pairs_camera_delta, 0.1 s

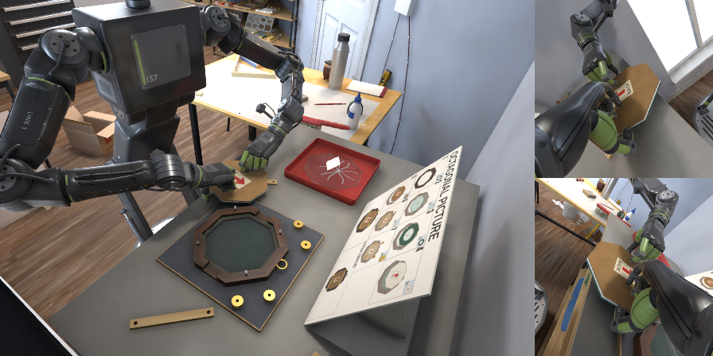R -131 38 892, 14 63 76, 70 -61 38, 27, tips 17 17 107, 16 76 107, 7 44 74, -10 40 66, -21 39 59. L -46 -18 965, -21 86 46, 63 -24 74, 27, tips 16 -17 107, 16 -76 108, 6 -44 74, -10 -40 66, -22 -39 60. Base. Camera 632, 4 -77 -64

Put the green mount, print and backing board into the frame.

R: position x=+3 y=-22 z=-16 rotation rx=+0.3 ry=+0.1 rz=-0.1 grip=-2 thumb thumb_x=+0 thumb_y=+3 thumb_z=-1 index index_x=+0 index_y=+0 index_z=+0 middle middle_x=+0 middle_y=+0 middle_z=+0 ring ring_x=+0 ring_y=+0 ring_z=+0 little little_x=+0 little_y=+0 little_z=+0 | L: position x=+1 y=-20 z=-19 rotation rx=-0.1 ry=-0.1 rz=+0.0 grip=-2 thumb thumb_x=+0 thumb_y=-2 thumb_z=+0 index index_x=+0 index_y=+0 index_z=+0 middle middle_x=+0 middle_y=+0 middle_z=+0 ring ring_x=+0 ring_y=+0 ring_z=+0 little little_x=+1 little_y=+0 little_z=+0 | base forward=+0 left=+0 turn_left=+0.0
